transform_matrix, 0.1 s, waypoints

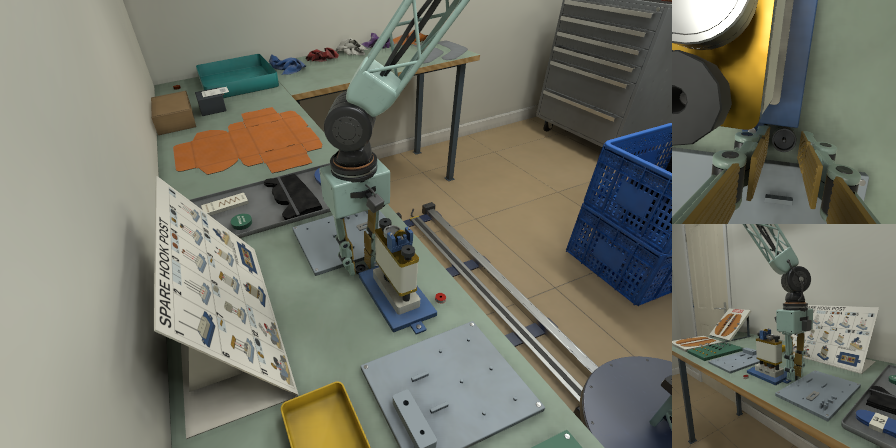R 759 -445 19, 0 0 -100, 100 1 0, 35. Base. Camera 998 182 647, -23 -76 -61, -93 35 -8
matrix: -0.005 1.000 0.002 0.759 1.000 0.005 -0.001 -0.445 -0.001 0.002 -1.000 0.019; gripper: 0.035
base: 0.000 0.000 0.000

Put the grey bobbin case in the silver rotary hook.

matrix: -0.003 1.000 0.003 0.759 1.000 0.003 0.004 -0.446 0.004 0.003 -1.000 0.018; gripper: 0.021
